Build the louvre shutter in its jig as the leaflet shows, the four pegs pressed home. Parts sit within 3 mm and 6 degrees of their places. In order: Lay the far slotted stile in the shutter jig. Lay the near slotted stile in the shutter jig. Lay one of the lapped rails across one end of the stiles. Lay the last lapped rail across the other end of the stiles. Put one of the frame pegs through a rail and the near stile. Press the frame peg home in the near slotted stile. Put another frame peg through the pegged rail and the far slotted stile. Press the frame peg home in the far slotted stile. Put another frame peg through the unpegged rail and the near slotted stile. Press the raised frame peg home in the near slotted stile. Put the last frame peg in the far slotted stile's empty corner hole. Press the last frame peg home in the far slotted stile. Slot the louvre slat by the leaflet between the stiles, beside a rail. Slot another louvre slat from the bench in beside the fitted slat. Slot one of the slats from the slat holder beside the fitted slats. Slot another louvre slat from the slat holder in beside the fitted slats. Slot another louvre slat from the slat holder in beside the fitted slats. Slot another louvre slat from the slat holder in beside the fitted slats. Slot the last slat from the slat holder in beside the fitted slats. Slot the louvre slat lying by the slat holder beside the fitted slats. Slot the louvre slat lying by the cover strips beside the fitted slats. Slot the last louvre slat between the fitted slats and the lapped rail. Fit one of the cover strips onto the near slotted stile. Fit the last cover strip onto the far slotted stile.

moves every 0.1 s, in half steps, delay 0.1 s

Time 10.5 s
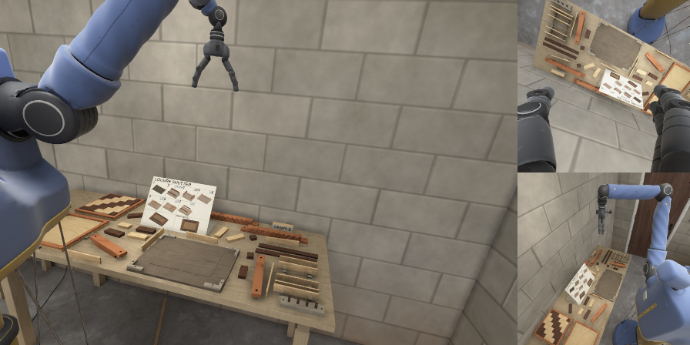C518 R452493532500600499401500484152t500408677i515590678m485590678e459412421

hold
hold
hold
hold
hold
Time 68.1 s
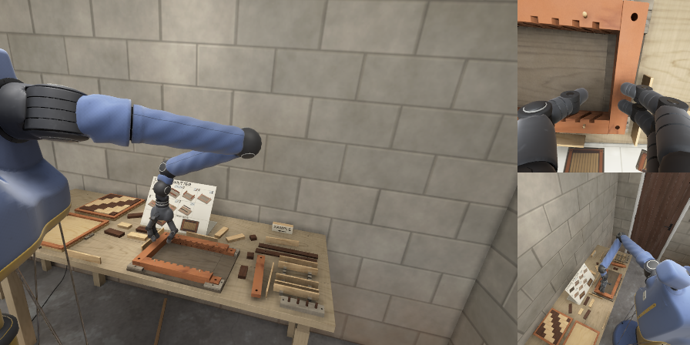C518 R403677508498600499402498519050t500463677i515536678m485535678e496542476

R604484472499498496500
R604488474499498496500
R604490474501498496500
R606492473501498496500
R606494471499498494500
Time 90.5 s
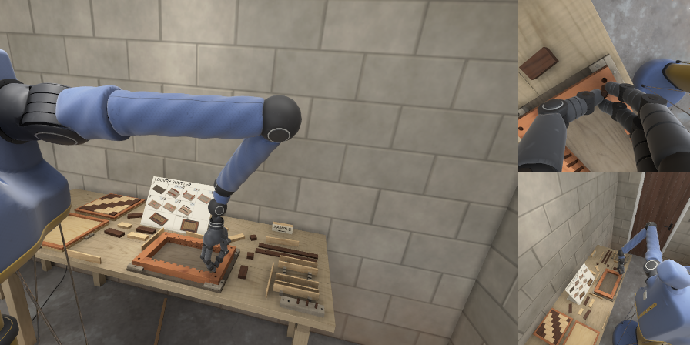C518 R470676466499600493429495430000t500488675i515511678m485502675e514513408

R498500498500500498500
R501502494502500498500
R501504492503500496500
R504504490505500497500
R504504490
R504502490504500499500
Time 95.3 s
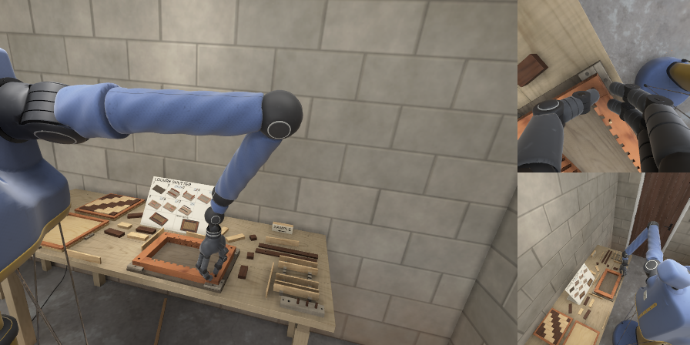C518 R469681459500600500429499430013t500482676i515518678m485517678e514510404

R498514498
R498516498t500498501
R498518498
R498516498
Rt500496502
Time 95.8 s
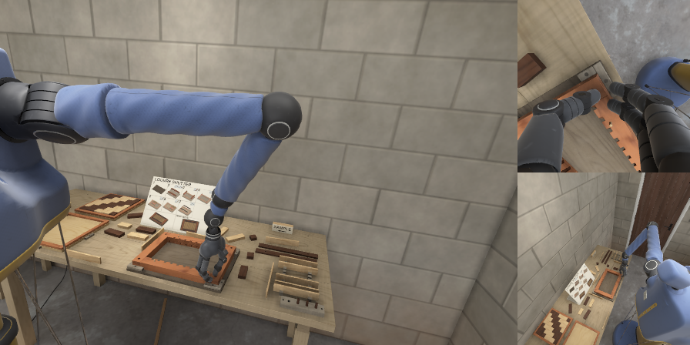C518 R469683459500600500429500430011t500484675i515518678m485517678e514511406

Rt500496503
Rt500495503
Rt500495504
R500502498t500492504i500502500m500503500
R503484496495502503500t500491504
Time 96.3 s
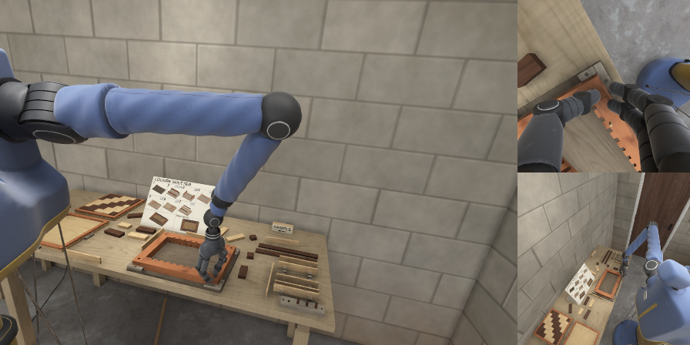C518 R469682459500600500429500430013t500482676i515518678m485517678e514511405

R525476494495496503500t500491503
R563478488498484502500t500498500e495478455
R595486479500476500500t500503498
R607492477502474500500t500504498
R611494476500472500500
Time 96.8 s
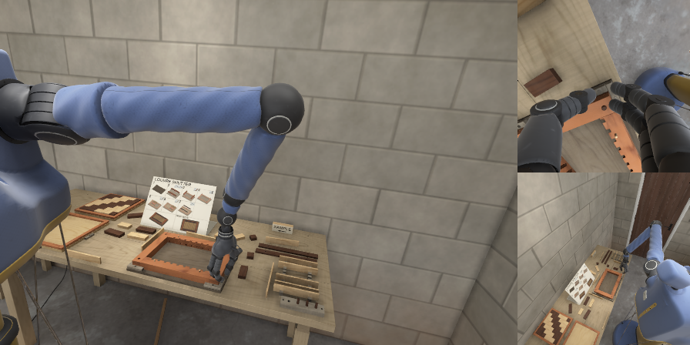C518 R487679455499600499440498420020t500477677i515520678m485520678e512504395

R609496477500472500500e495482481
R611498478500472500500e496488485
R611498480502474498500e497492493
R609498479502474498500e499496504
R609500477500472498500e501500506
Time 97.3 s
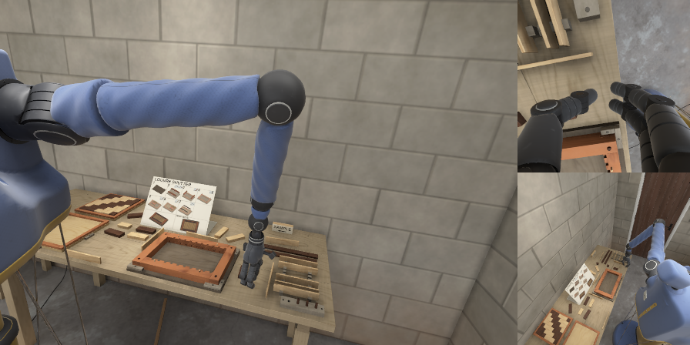C518 R517679450499600499462498408019t500478677i515520678m485520678e511499391

R609502477500472498500
R609504477500474498500
R609504477500474498500
R609506477500474498500e507520532
R594508481500476498500e507528530
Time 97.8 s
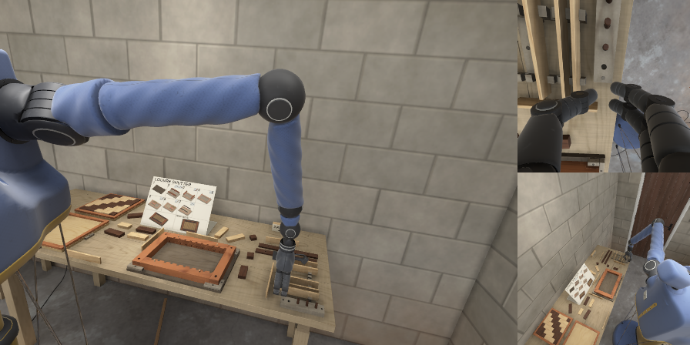C518 R546681444499600499486499401019t500478677i515520678m485520678e512500396

R573510486500482498500
R544508491500488498500
R517502497
hold
hold
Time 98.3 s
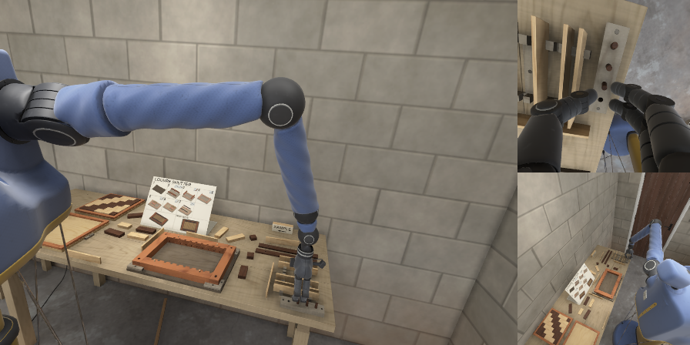C518 R557683442499600499496499400019t500478677i515520678m485520678e512503399

hold
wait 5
R498498500
hold
hold
R498496500
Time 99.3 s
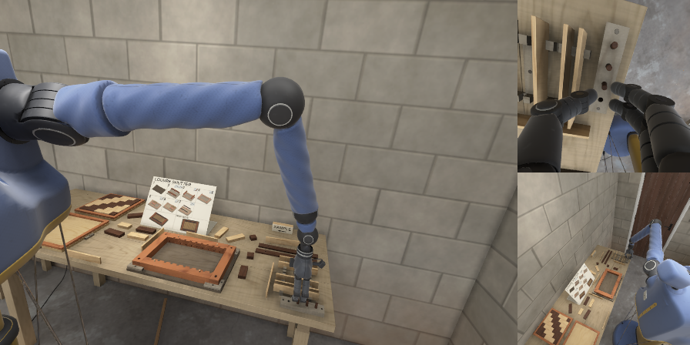C518 R557683442500600499495499400019t500478677i515520678m485520678e512503399

R498498500
R498504500
R496508501
R498508502
R498508500
R498508498
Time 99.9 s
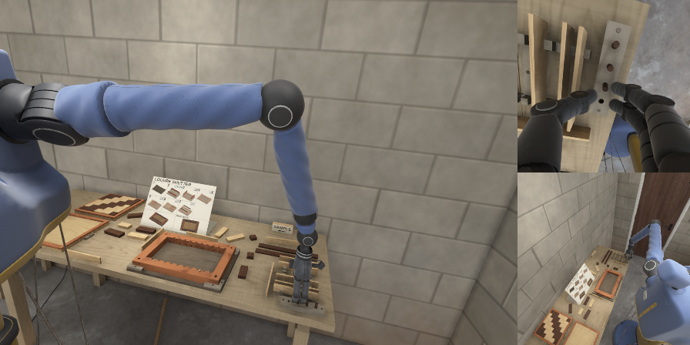C518 R557685442500600499495499400019t500478677i515520678m485520678e513504401

R496508499
R496508499
R496510499
R498510500
R498508500
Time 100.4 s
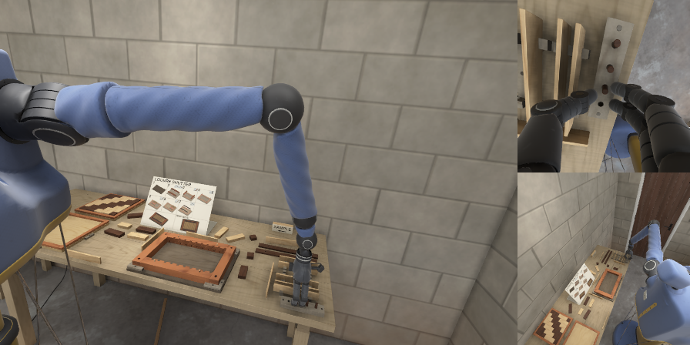C518 R557689442500600499495499400019t500478677i515520678m485520678e513506403

R498508498
R498506498
hold
R498496500
hold
hold
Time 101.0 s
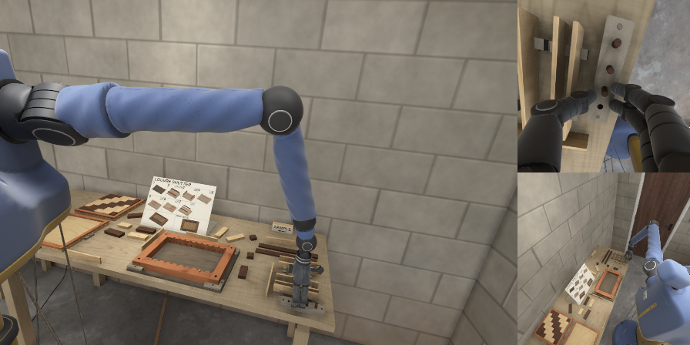C518 R557690442500600499495499400019t500478677i515520678m485520678e513507404

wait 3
Rt500506500i500495500m500495500
hold
Rt500506500i500495500m500495500
Rt500500499i500495500m500495500
Rt500500499i500495500m500495500
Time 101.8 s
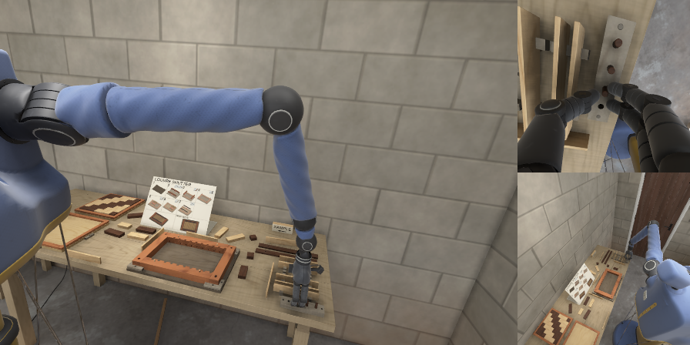C518 R557690442500600499495499400009t500482677i515514678m485514678e513507404

Ri500495500m500495500
Ri500495500m500495500
Rt500502499i500499499m500499499
Rt500506498i500497498m500498498
hold
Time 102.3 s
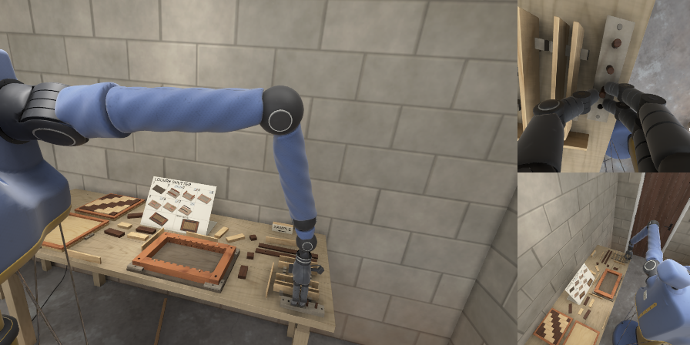C518 R557690442500600499495499400004t500483676i515510678m485509677e513507404

Ri500497499m500498500
Rt500503499i500496499m500498500
Rt500504499i500495498
Rt500505499i500493498m500497499
Rt500505498i500493497m500497499
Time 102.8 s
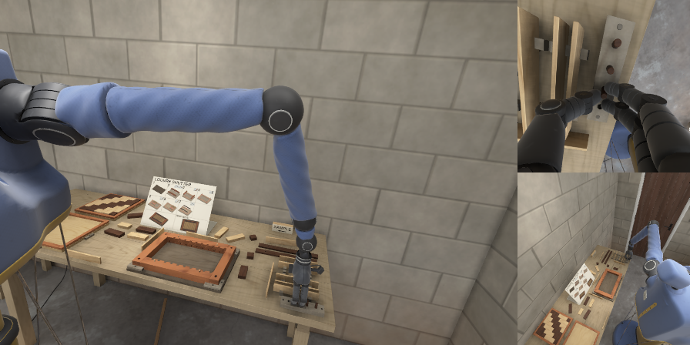C518 R557690442500600499495499400000t500486676i515510678m485506677e513507404

Rt500506498i500492497m500497499
Rt500507498i500491497m500497499
hold
Ri500490496m500498499
R498492500i500489495m500498499
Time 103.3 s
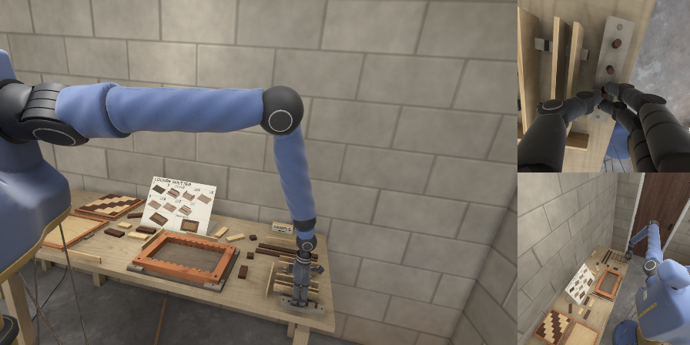C518 R557690442500600499495499400000t500487676i515510678m485503676e513507404

R498482500t500507497
R496468501
R494458501
R484454514
R460460536498500500500
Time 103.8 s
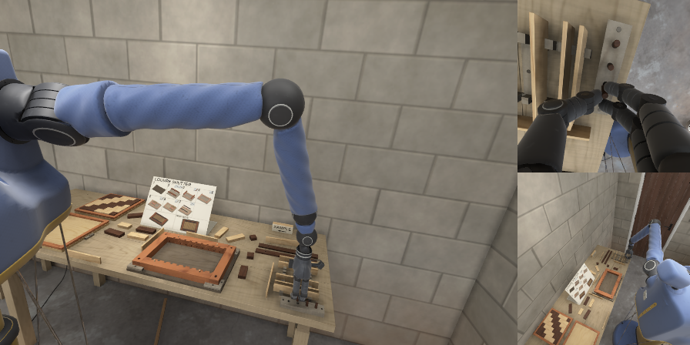C518 R556682443500600499495499400000t500488676i515510678m485502675e512502400

R435468560e500498502
R423476572t500508497i500487495m500497499e502510511
R421478574498500500500e503514517
R419482572e504516523
R419484572e505522529
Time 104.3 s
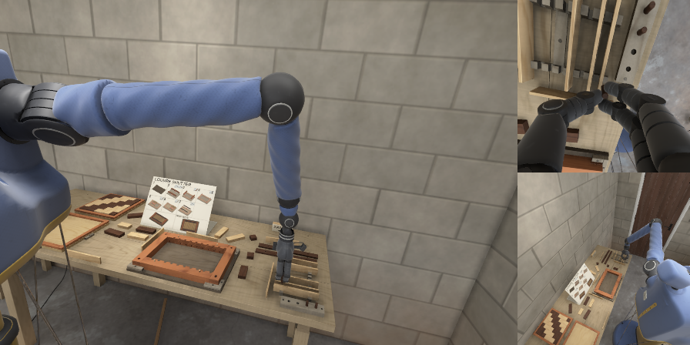C518 R537676461501600498495498400000t500488676i515509678m485502675e512501400

R421488572498500500500e506526535
R421490574e506530537
R421490574e505534541
R419494572498500500500
R422494570498500498500
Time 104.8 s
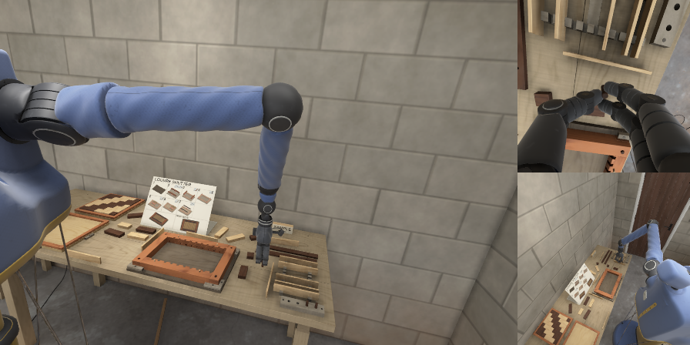C518 R517674480501600497495497400000t500488676i515509678m485502675e513507408

R419496572
R419498572
R421500574
R421502572498500498500
R419504572
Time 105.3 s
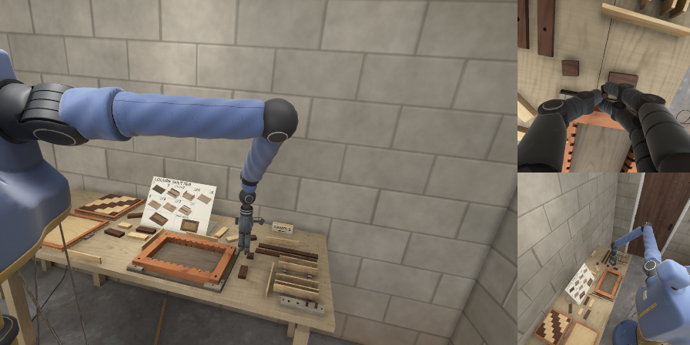C518 R496674500503600496495496400000t500488676i515509678m485502675e513517423

R419506572
R428506565
R441506551
R460504534
R479500515
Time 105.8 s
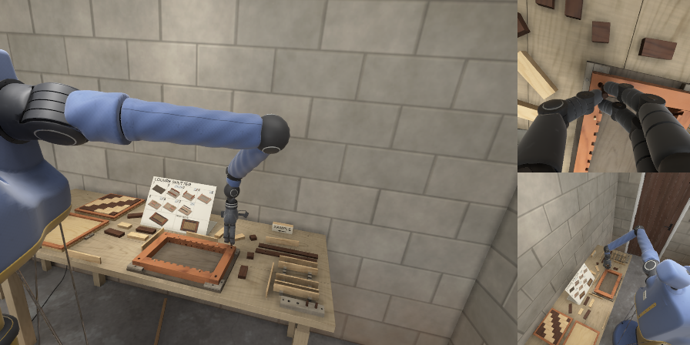C518 R480677516503600495495496400000t500488676i515509678m485502675e511528437

R494498501
hold
hold
hold
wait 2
R499496496
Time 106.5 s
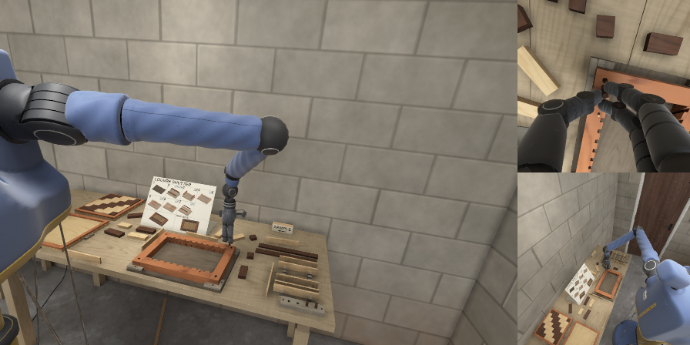C518 R479677516503600495495496400000t500488676i515509678m485502675e511528438

hold
hold
hold
R500498498
R505500497500500502500t500507497i500487494
R507500497499500504500
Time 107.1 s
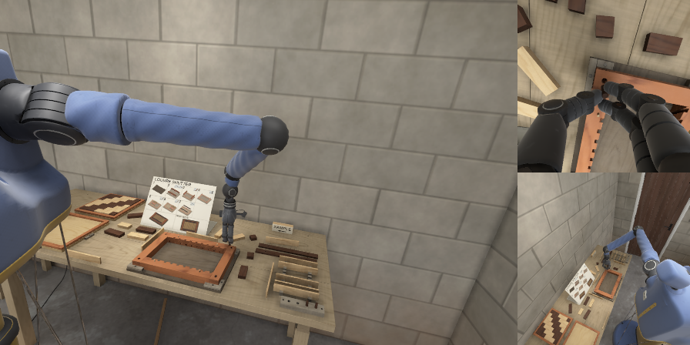C518 R480677516503600495495496400000t500488676i515509678m485502675e511528438

R509502495499500506500
R509502495
R509502497501500506500
R505504497
R501506496
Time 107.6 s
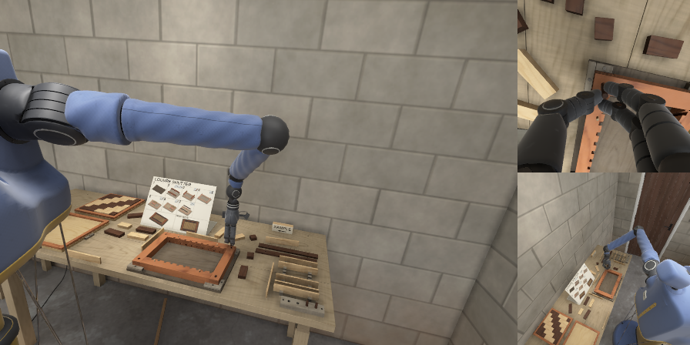C518 R482678516498600495496495400000t500488676i515509678m485502675e512527436

R496506497
R496506499
R498508500
R500508500
R500506498
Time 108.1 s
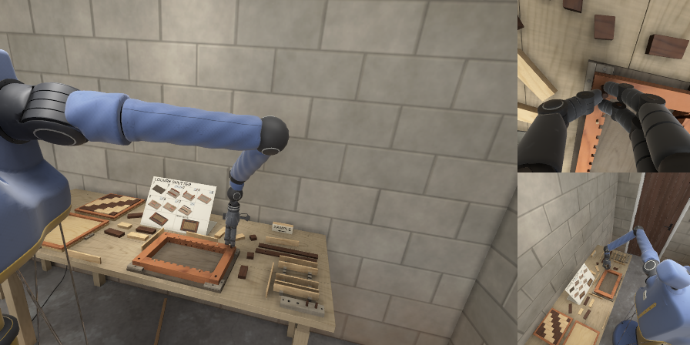C518 R482681516498600495496495400000t500488676i515509678m485502675e511528438

R498506498
R498504498
hold
hold
Rt500506498i500488495
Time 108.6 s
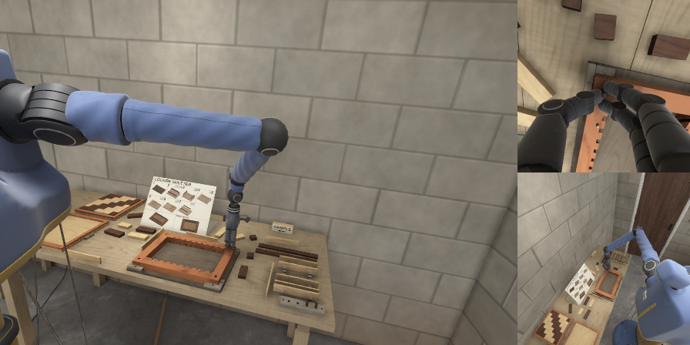C518 R482683516498600495496495400000t500488676i515509678m485502675e511529438

Rt500502499i500495498m500499500
Rt500499500i500501500m500501500
Rt500498500i500502500m500502500
Rt500497500i500503500m500504500
Rt500496500i500504500m500505500
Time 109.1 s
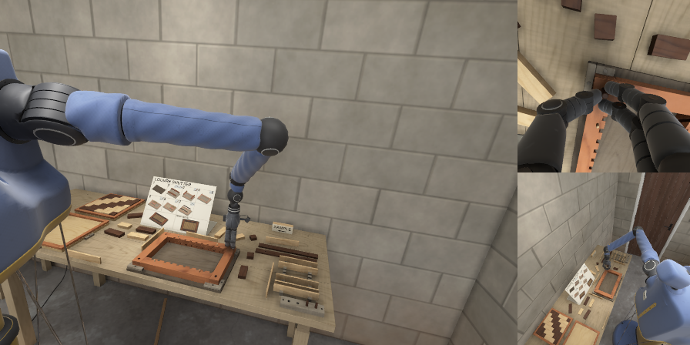C518 R482683516498600495496495400000t500486676i515511679m485503675e511529438

Rt500494500i500506499m500511501
Rt500497500m500511502
Rm500509502
Rm500505502
Rm500503501
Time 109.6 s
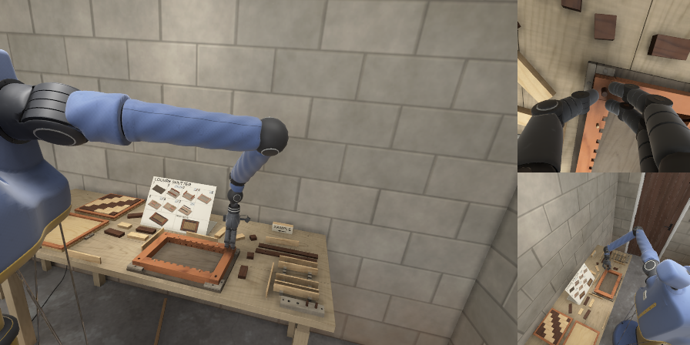C518 R482683516498600495496495400013t500481676i515517678m485515677e511529438

hold
hold
R496482497
R497466493
R501466482502500498500
R505478472505500497500
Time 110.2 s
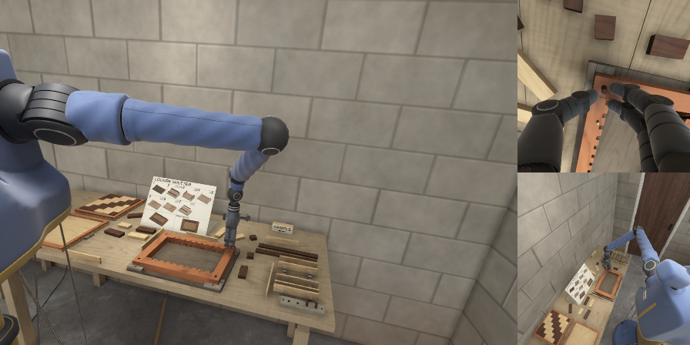C518 R482679515498600496496495400014t500481676i515518678m485517678e512526435

R503492470507502497500
R504500476
R498502488502500500500
R499498496
hold
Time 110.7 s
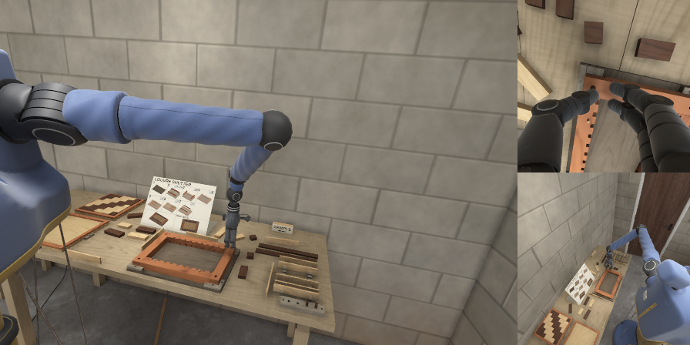C518 R483678510500600499495499400014t500481676i515518678m485517678e513523431

hold
R498498498
R498502498
R498506498
R498508498
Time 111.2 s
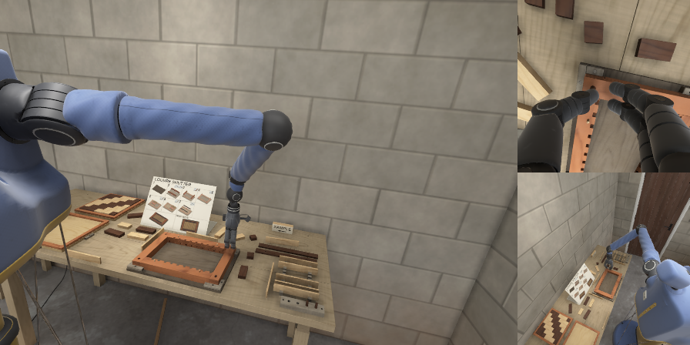C518 R483679510499600499495499400014t500481676i515518678m485517678e513523431

R498510498
R498512498t500499501
R498512498
R496512497
R497514495t500498502
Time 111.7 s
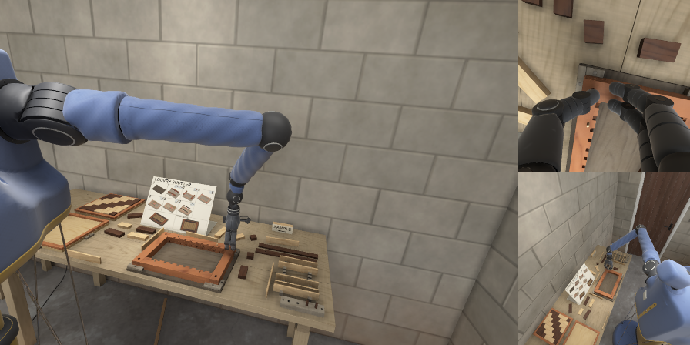C518 R483681510500600499495499400013t500482675i515518678m485517678e512524432

R497516495
R497518493
R497516495t500497502
hold
Rt500495503
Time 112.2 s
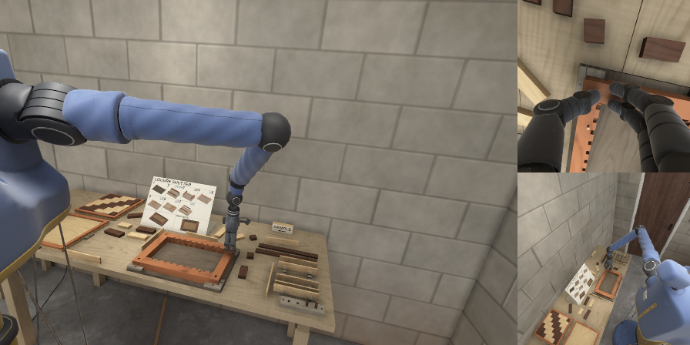C518 R483683511500600500495500400011t500484676i515518678m485517678e512525433

Rt500494503
hold
R497508493t500491503i500502500m500502500
R499492492t500490503
R506476489496502501500t500490503
R531474471498514502500e505484470
R559480447498528500500t500502499e508476453
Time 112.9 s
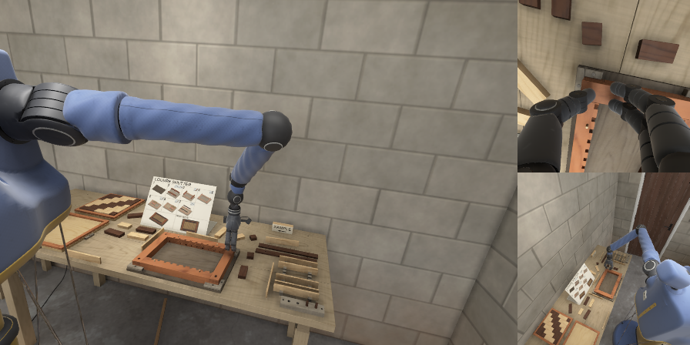C518 R486680508499600499491499400023t500474679i515519678m485519678e513522429

R578488430500534500500t500505498e504466448
R583492428500536500500e504462450
R583498426500536500500
R584496433500536498500
R583498428500536498500
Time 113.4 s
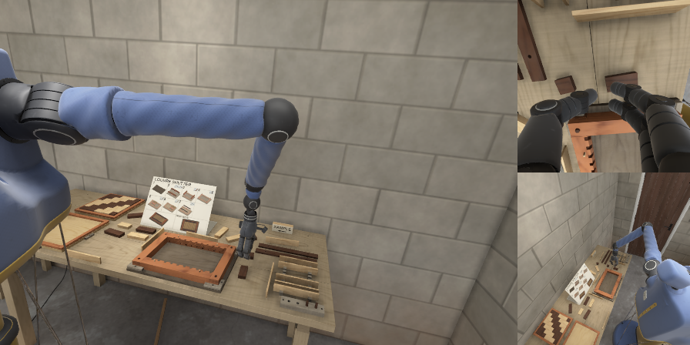C518 R508679490499600499459499409019t500478677i515519678m485519678e514513415

R583496428500536500500
R583496428500536500500
R582498430500536498500
R583500428500536498500e498492473
R583500428500536500500e499496471
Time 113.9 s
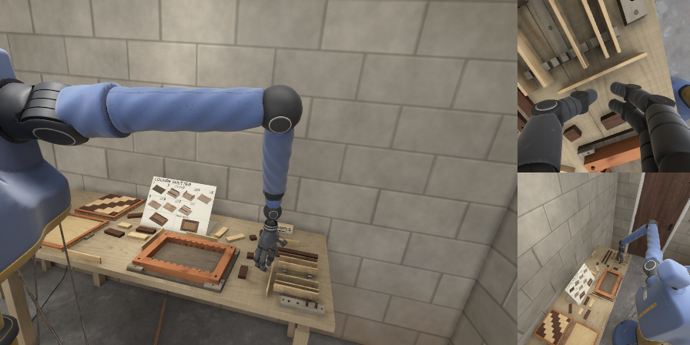C518 R531679471499600499431498427018t500478677i515519678m485519678e513506406

R582500430502534500500
R584500431500536498500
R582502430500536498500
R582502432500536498500
R582504430500536498500e503520496
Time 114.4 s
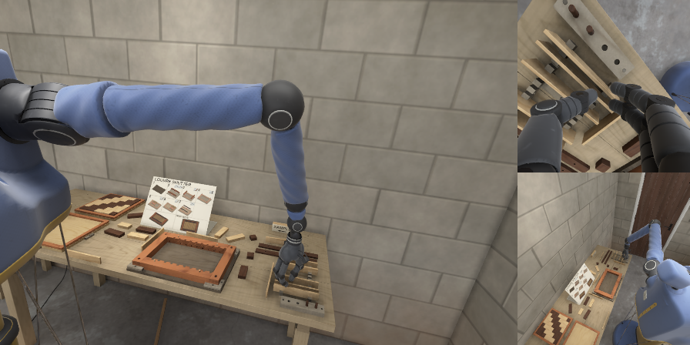C518 R553680454499600499412499453018t500478677i515519678m485519678e513504400

R578506434500534498500
R564508446500526498500
R541508462498518498500
R519504483500510498500
hold
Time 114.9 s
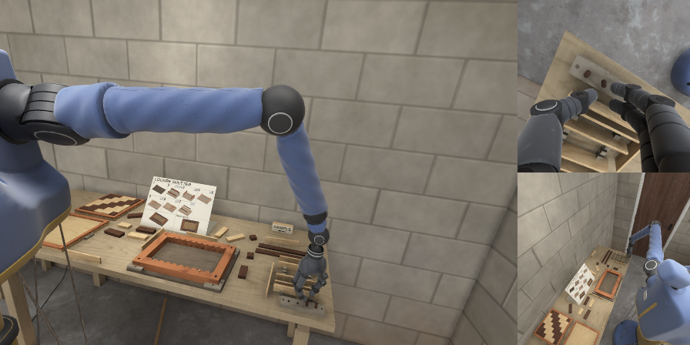C518 R568683441499600499404499473018t500478677i515519678m485519678e513507399

hold
hold
hold
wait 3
R496498501
hold
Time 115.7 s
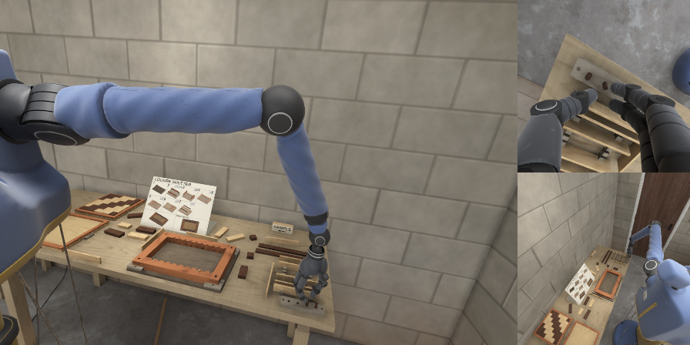C518 R568683442500600500404500473018t500478677i515519678m485519678e513507399

hold
hold
R498500500
R498504500
R496508499
R496508499
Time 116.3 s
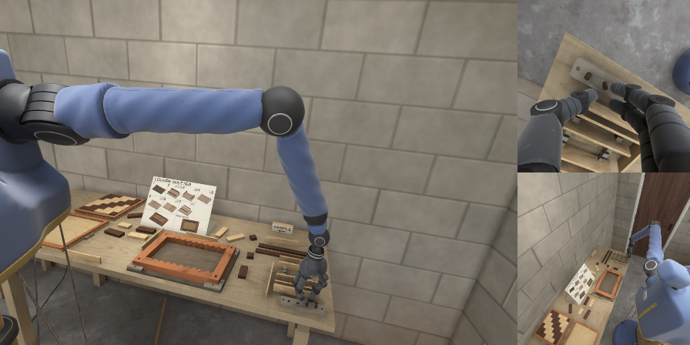C518 R568684442500600500404500473018t500478677i515519678m485519678e513508400

R496508499498500502500
R498508500
R498510500500500500500
R498508498
R498508498
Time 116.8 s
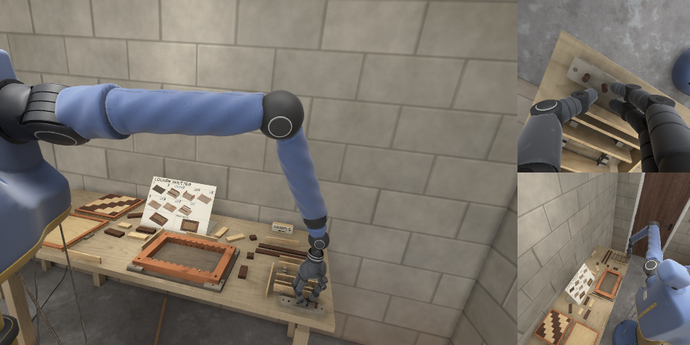C518 R568687442499600499404499473018t500478677i515519678m485519678e513510402

R498508500
R496508499
R496508499
R498506500
hold
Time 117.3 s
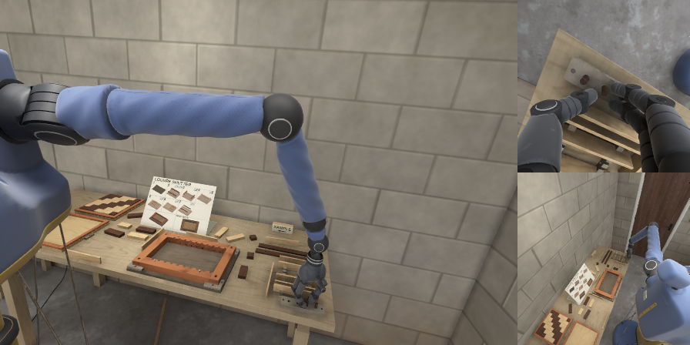C518 R568690442499600499404499473018t500479676i515519678m485519678e514512404

R496496499
hold
R498496498
hold
hold
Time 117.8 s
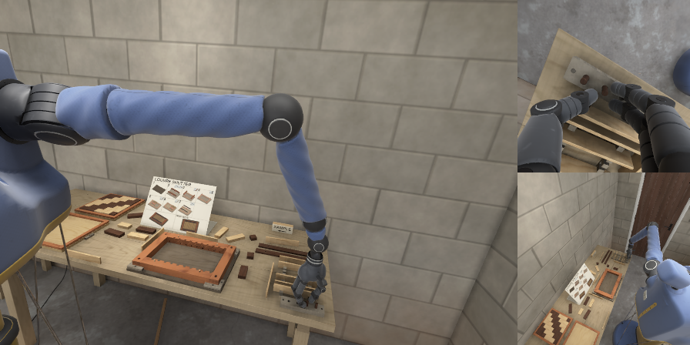C518 R568690442499600499404499473018t500479677i515519678m485519678e514511404

hold
Rt500505500i500496500m500496500
hold
Rt500505500m500496500
Rt500505500i500496500m500495500
Rt500505500i500496500
Rt500505500i500496500m500495500
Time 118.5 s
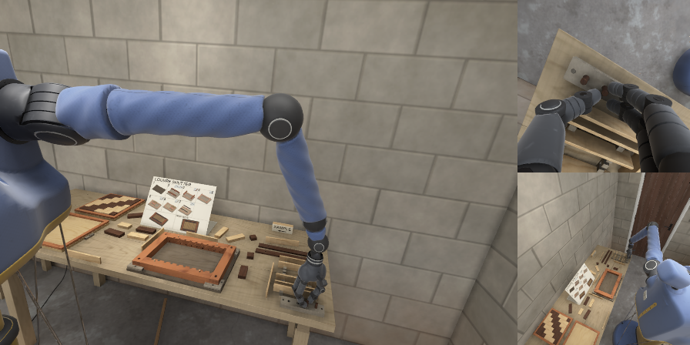C518 R568690442499600499404499473006t500486677i515515678m485514678e514511404

Rt500505500i500496500m500495500
Rt500499500i500501500m500495500
Rt500502499i500498499m500499500
Rt500506497i500494498m500498498
Rt500511495i500491497m500495497
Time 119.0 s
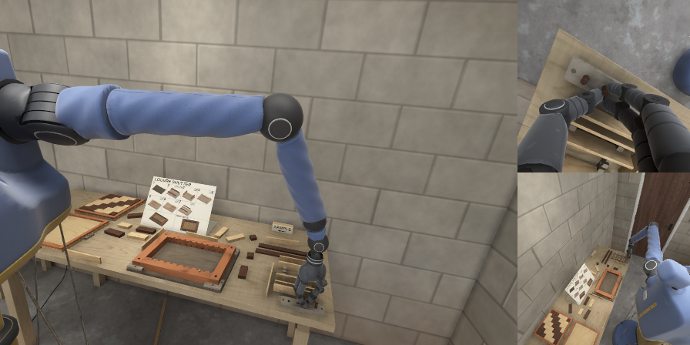C518 R568690442499600499404499473001t500488677i515514678m485508678e514511404

Rt500511495i500490496m500494497
Ri500489496
hold
hold
hold
R498486500
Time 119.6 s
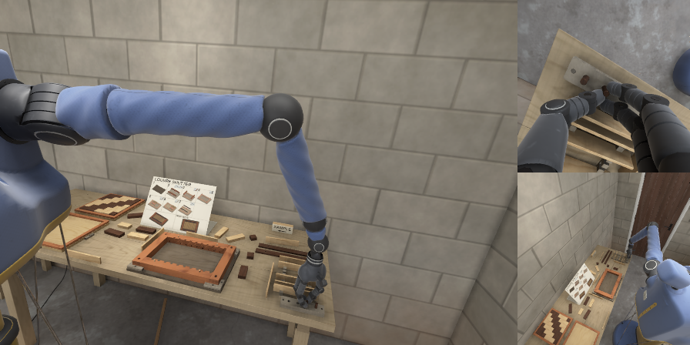C518 R568690442499600499404499473000t500491676i515514678m485504676e514511404

R498476500
R496472499
R488472502498500500500
R462474510
R428478517
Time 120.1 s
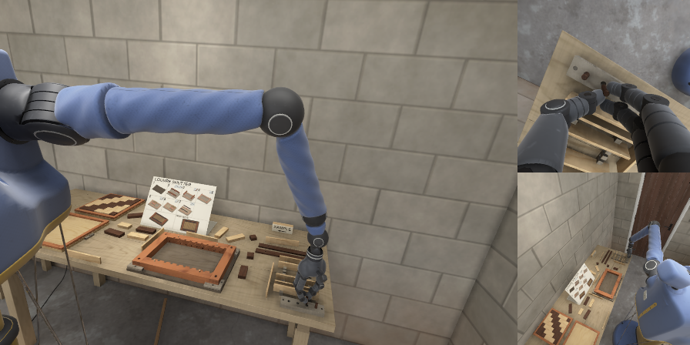C518 R565684443499600498404499473000t500491676i515514678m485504676e513507400

R405480523500500502500e497488481
R396478528e497490481
R394480529e498492489
R392482529498500502500e499494496
R392484531e500500500
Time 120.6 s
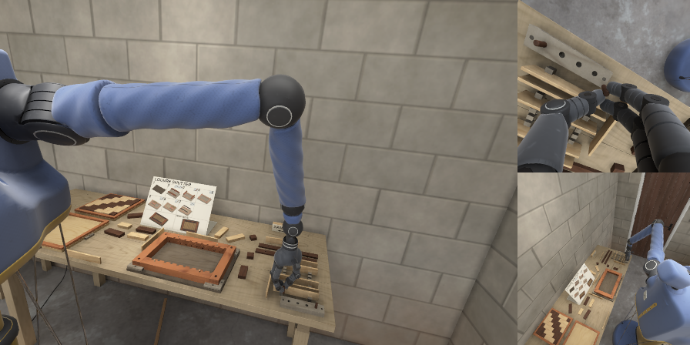C518 R538679450499600498404499473000t500491676i515514678m485504676e512501393

R393486533e501504504
R393486533e502508511
R392488531t500508497i500488495e503510517
R391488533e505514521
R392490531498500502500e506518525
